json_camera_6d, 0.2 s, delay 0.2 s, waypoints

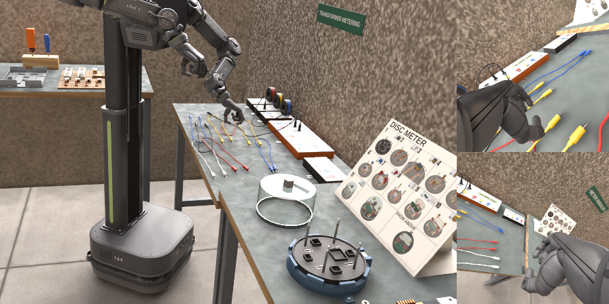R -114 -243 1452, -8 91 40, 98 15 -15, 12, tips 14 22 91, 14 56 91, 5 37 63, -8 34 56, -18 33 50. L 22 -117 1917, -6 99 10, -100 -6 -1, 12, tips 14 -22 91, 14 -56 92, 5 -37 62, -8 -34 55, -18 -33 50. Base. Camera 731, 8 -91 -40
{"right": {"position": [-0.114, -0.243, 1.452], "rotation": [0.194, -0.382, 0.903, 0.978, 0.150, -0.146], "gripper": 0.012, "thumb": [0.014, 0.022, 0.091], "index": [0.014, 0.056, 0.091], "middle": [0.005, 0.037, 0.063], "ring": [-0.008, 0.034, 0.056], "little": [-0.018, 0.033, 0.050]}, "left": {"position": [0.022, -0.117, 1.917], "rotation": [0.000, 0.105, -0.994, -0.998, -0.062, -0.007], "gripper": 0.012, "thumb": [0.014, -0.022, 0.091], "index": [0.014, -0.056, 0.092], "middle": [0.005, -0.037, 0.062], "ring": [-0.008, -0.034, 0.055], "little": [-0.018, -0.033, 0.050]}, "base": [0.000, 0.000, 0.000]}

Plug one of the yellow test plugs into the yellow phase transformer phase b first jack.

{"right": {"position": [-0.114, -0.243, 1.452], "rotation": [0.197, -0.381, 0.903, 0.977, 0.158, -0.146], "gripper": 0.011, "thumb": [0.014, 0.022, 0.090], "index": [0.014, 0.057, 0.092], "middle": [0.005, 0.037, 0.063], "ring": [-0.008, 0.034, 0.056], "little": [-0.017, 0.033, 0.050]}, "left": {"position": [-0.024, -0.094, 1.905], "rotation": [0.199, -0.113, -0.973, -0.980, 0.003, -0.200], "gripper": 0.012, "thumb": [0.015, -0.023, 0.092], "index": [0.015, -0.056, 0.092], "middle": [0.005, -0.037, 0.062], "ring": [-0.008, -0.034, 0.055], "little": [-0.018, -0.033, 0.048]}, "base": [0.000, 0.000, 0.000]}
